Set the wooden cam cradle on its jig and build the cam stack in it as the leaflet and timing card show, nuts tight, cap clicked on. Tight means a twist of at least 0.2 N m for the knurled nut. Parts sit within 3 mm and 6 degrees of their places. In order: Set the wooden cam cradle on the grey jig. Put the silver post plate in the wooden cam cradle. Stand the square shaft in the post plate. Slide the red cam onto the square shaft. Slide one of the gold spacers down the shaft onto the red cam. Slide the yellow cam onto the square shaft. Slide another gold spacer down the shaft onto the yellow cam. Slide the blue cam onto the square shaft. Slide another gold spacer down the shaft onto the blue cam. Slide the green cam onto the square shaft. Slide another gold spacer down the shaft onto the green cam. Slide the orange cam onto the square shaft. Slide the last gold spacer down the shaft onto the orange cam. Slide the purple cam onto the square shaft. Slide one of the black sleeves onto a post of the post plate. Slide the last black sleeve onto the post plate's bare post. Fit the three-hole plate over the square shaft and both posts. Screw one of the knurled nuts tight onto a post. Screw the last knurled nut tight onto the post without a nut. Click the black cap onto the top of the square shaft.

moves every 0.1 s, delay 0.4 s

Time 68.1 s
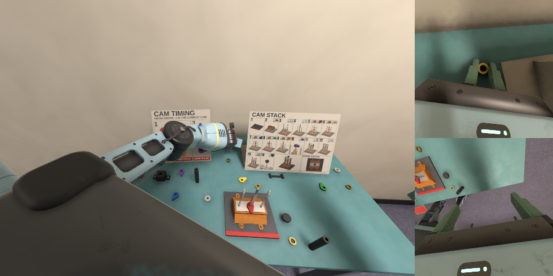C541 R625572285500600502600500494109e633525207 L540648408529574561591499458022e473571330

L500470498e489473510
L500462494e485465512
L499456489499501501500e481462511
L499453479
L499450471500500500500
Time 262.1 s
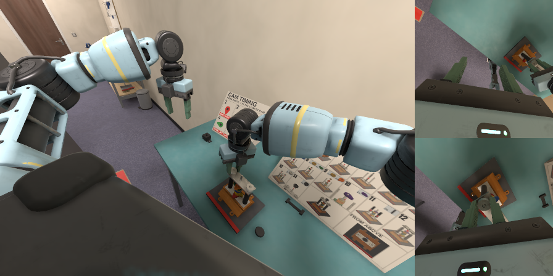C541 R523609331500600501600500504026e576535277 L472569364500600500589500455070e405529329

R500502499499555499500
R499502499499555500500
R499502499499555500500
R499502499499551500514
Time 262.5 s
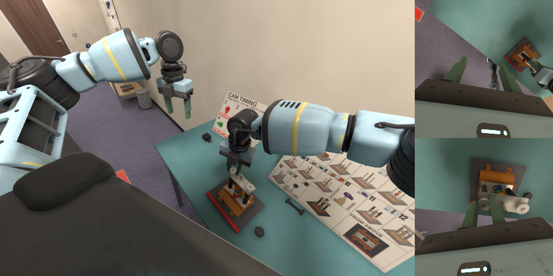C541 R524609331500600502571501429026e574531276 L472570364500600500589500455070e405529329

R499502499499532500508
hold
hold
R500500500500496500500
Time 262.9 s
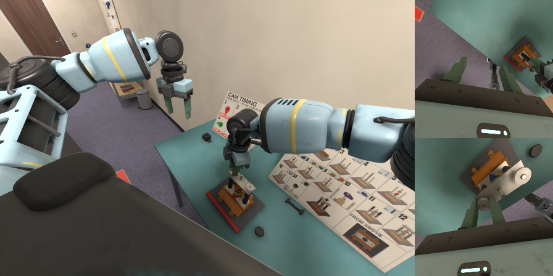C541 R524609331500600501496501400027e572528276 L472569364500600500589500455070e405529329

R500500500500475500500
R500500500500453500500
R501501500500443500500e505507500
R500501500501441501500
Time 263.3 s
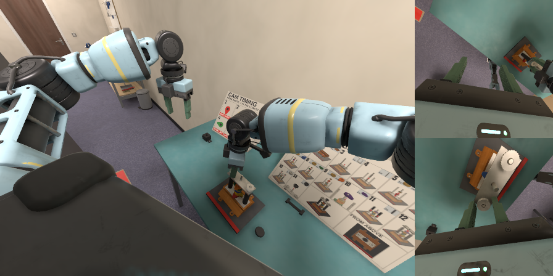C541 R524609331500600501478501402034e571528276 L472569364500600500589500455070e405529329

R500500500500441501500
R500500500500442500500
R500500501501442500500
R500500500501441501500
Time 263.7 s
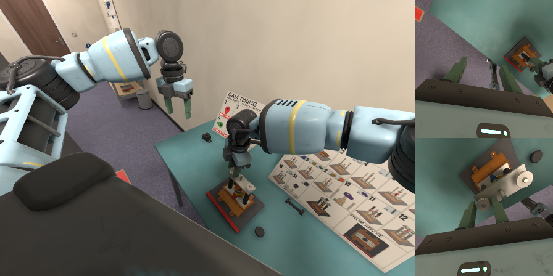C541 R524610331501600501546500411034e574531276 L472569364500600500589500455070e405529329

R500500500500441501500
R500501500500442500500
R500500500500442500500
R500500500500441500500e501504500
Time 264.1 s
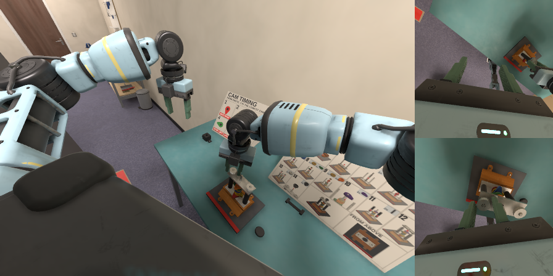C541 R524609331500600501598500480034e576535277 L472569364500600500589500455070e405529329

R500500500501441500500
R500501500501441501500
R500501500500442501500
R500500500500441500500
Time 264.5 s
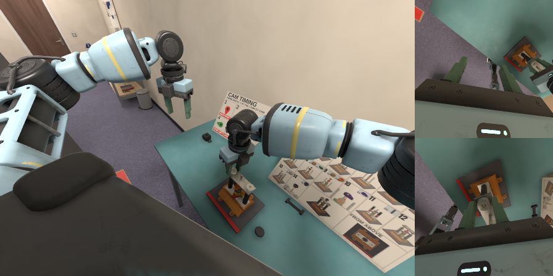C541 R523609331500600500577500564034e577538277 L472569364500600500589500455070e405529329

R500500500500441500500
R500500500500442500500
R500500500500443500500
R500500500500443500500e500501500
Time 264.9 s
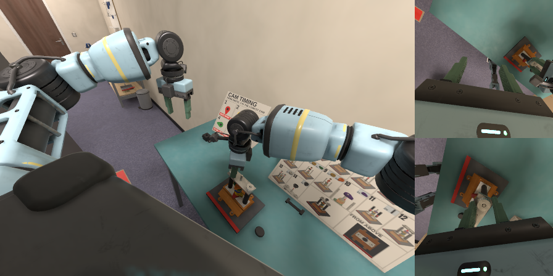C541 R524610331500600501498499600034e578541277 L472570364500600500589500455070e405529329

R500500500500444501500
R500500500500445501500
R500500500500444500500
R500501500500444500488
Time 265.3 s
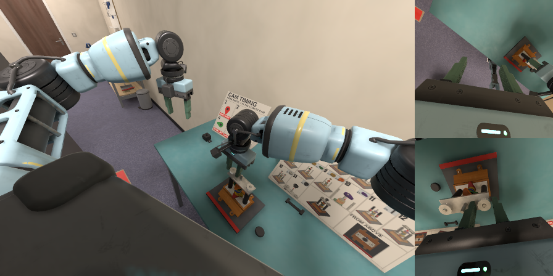C541 R524610331500600501421500561034e578543277 L472569364500600500589500455070e405529329

R500500500500461500500
R500500500501484500493
R500500500
R500500500500501500500
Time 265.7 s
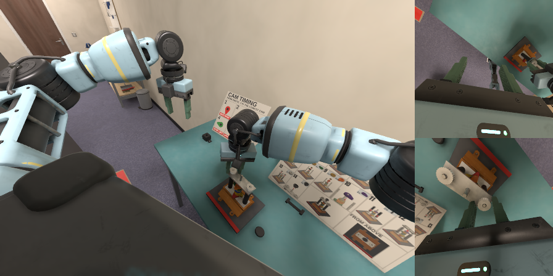C541 R524610331500600500402500481033e578545277 L472569364500600500589500455070e405529329

R500500500500518500500
R500500500500540500500
R500500500499552500500e498494500
R500500500499555500500
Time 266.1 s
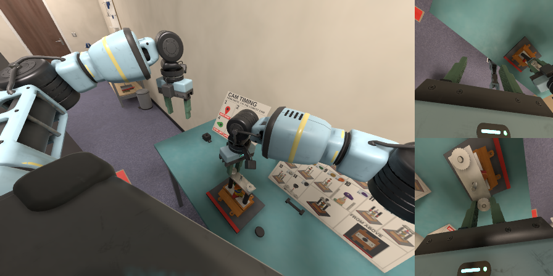C541 R523610331500600501410500457026e578545277 L472569364500600500589500455070e405529329

R500500500500556499500
R500500500500556499500
R500500500500556500500
R501500500500558500500
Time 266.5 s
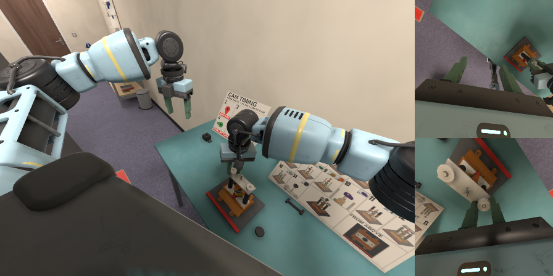C541 R524610331500600500401500517026e578543277 L472569364500600500589500455070e405529329

R501500500499559500500
R500500500499559500500
R500500500500558499500
R500500499500558499500e497491500
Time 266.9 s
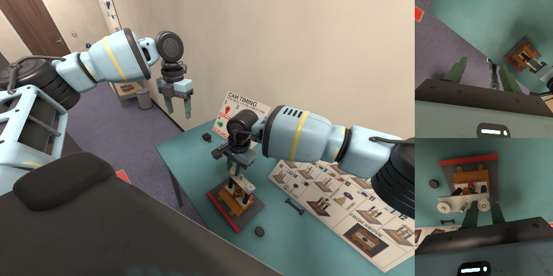C541 R523610331500600501448499586026e578542277 L472570364500600500589500455070e405529329

R500500499499559500500
R501500500499559500500
R501500500499559500500
R500500499499559500500
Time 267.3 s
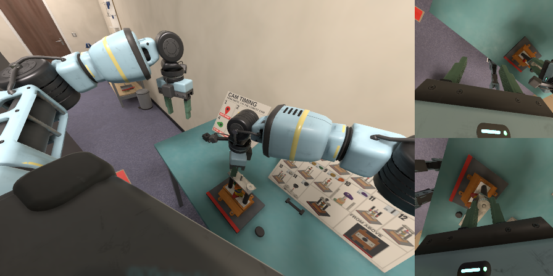C541 R523610331500600501535499594026e577539277 L472570364500600500589500455070e405529329

R500500499499559499500
R500500499499558499500e495490500
R500500499500558500500
R500500499500559499500
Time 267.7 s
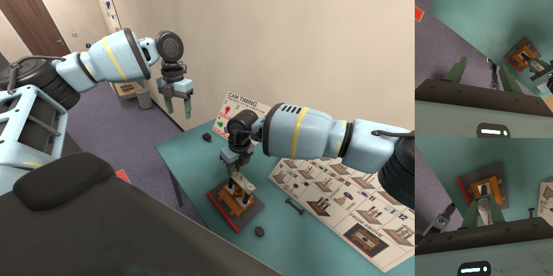C541 R524610331500600501595500531026e576537277 L472570364500600500589500455070e405529329

R500500499499558499500
R500500500499559500500
R501500500499559500500
R500500500499559499500
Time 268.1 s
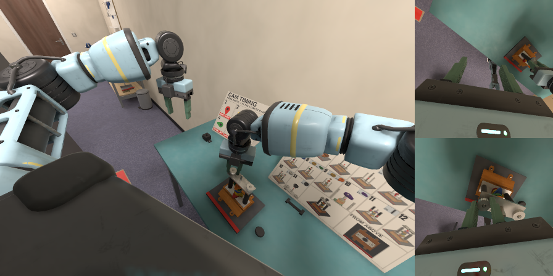C541 R524610331500600501584501446026e574533277 L472570364500600500589500455070e405529329

R500500499499547499500
R500500499500524499500
hold
hold
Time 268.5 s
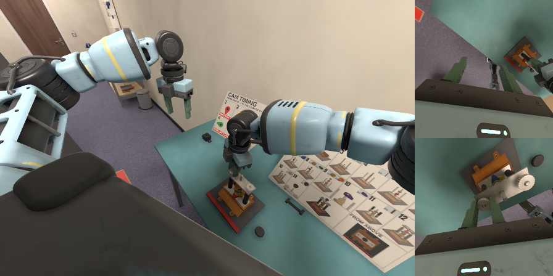C541 R524610331500600501510501400026e572529276 L472569364500600500589500455070e405529329

R500500500499500500514
R500500500499500500509
R500500500
hold
